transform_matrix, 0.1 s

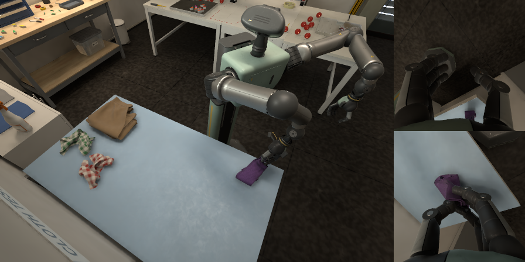R 400 -97 912, -6 -42 -91, 14 90 -42, 0, tips 0 -7 145, 23 -4 144, 0 11 148, -23 -5 144. L 406 421 994, 0 0 -100, 97 -23 0, 43, tips 0 31 145, 23 -30 146, 0 -30 147, -23 -30 147. Base. Camera 649 -659 1824, -53 29 -80, 48 88 0
right matrix: -0.989 0.136 -0.055 0.400 0.147 0.895 -0.420 -0.097 -0.007 -0.424 -0.906 0.912; gripper: 0.000; thumb: 0.000 -0.007 0.145; index: 0.023 -0.004 0.144; middle: 0.000 0.011 0.148; ring: -0.023 -0.005 0.144
left matrix: 0.228 0.974 0.003 0.406 0.974 -0.228 0.000 0.421 0.001 0.002 -1.000 0.994; gripper: 0.043; thumb: 0.000 0.031 0.145; index: 0.023 -0.030 0.146; middle: 0.000 -0.030 0.147; ring: -0.023 -0.030 0.147
base: 0.000 0.000 0.000

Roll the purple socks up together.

right matrix: -0.990 0.125 -0.059 0.400 0.138 0.872 -0.469 -0.090 -0.007 -0.472 -0.881 0.892; thumb: 0.000 0.002 0.140; index: 0.023 -0.005 0.144; middle: 0.000 0.001 0.144
left matrix: 0.228 0.974 0.002 0.406 0.974 -0.228 0.000 0.421 0.000 0.002 -1.000 0.994; gripper: 0.044; middle: 0.000 -0.030 0.146; ring: -0.023 -0.029 0.146
